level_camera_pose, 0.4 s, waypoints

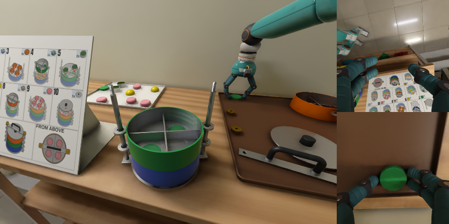R 305 238 564, 2 100 4, -97 1 23, 49, tips 0 -33 145, 12 33 146, -12 33 146. L -469 -89 -1, 0 100 1, -88 0 47, 51, tips 0 35 146, 12 -34 147, -12 -34 146. Base. Head -30 30. Camera 261, 0 50 87, 100 0 0
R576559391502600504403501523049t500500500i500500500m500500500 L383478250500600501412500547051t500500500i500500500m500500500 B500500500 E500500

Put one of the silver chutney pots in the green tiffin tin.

R576560391502600504403501523025t500507500i500493500m500495500 L383478250500600500412500548052 E501500
